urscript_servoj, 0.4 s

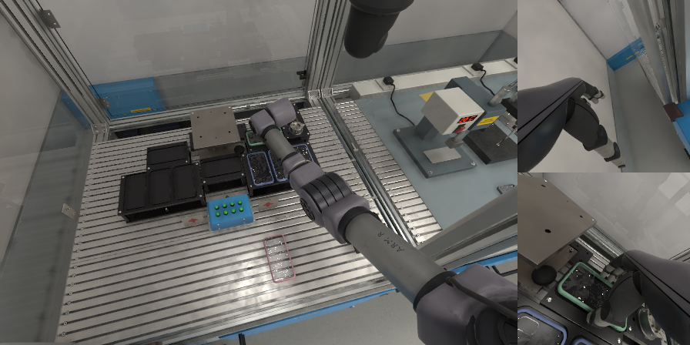R joints 52 15 34 -1 -51 16, 708 -470 887, 0 0 -100, 91 -42 0, 67, tips 16 5 125, 24 87 125, 5 87 126, -14 86 122, -35 81 109. L joints 46 64 95 68 -100 -4, 500 574 1250, 3 4 -100, -99 16 -3, 96, tips 15 12 123, 26 -105 124, 5 -106 125, -16 -106 122, -40 -102 103. Torso joints 479. Base. Camera 216 -45 1581, 44 -35 -83, -62 -78 0
servoj([0.9074, 0.2557, 0.5853, -0.0124, -0.8848, 0.2878]) # right
rq_move(76) # right
set_thumb([0.016, 0.005, 0.125]) # right
set_index([0.024, 0.087, 0.125]) # right
set_middle([0.005, 0.087, 0.126]) # right
set_ring([-0.014, 0.086, 0.122]) # right
set_little([-0.035, 0.081, 0.109]) # right
servoj([0.8085, 1.1163, 1.6561, 1.1930, -1.7406, -0.0697]) # left
rq_move(0) # left
set_thumb([0.015, 0.012, 0.123]) # left
set_index([0.026, -0.105, 0.124]) # left
set_middle([0.005, -0.106, 0.125]) # left
set_ring([-0.016, -0.106, 0.122]) # left
set_little([-0.040, -0.102, 0.103]) # left
set_torso([0.479])
set_base([0.000, 0.000, 0.0000])

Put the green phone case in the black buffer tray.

servoj([0.9056, 0.2555, 0.5874, -0.0132, -0.8849, 0.2886]) # right
rq_move(61) # right
set_thumb([0.016, 0.001, 0.125]) # right
set_index([0.024, 0.091, 0.125]) # right
set_middle([0.005, 0.091, 0.126]) # right
set_ring([-0.014, 0.090, 0.122]) # right
set_little([-0.036, 0.085, 0.109]) # right
set_base([0.000, 0.000, -0.0001])
